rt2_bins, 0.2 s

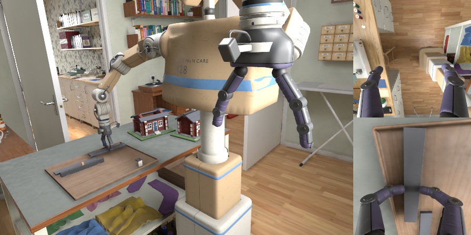R 155 -605 20, 0 0 -100, 12 99 0, 27, tips 0 -22 130, 0 22 131. L 408 390 438, 0 0 -100, 0 -100 0, 126, tips 0 75 146, 0 -74 147. Base. Camera 751 562 575, -67 -68 -30, -70 71 -5

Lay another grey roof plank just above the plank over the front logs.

0 126 127 134 128 128 128 229 128 128 128 128 128 128 128 128 128 128 128 128 0 128 128 128 128 128 128 128 128 128
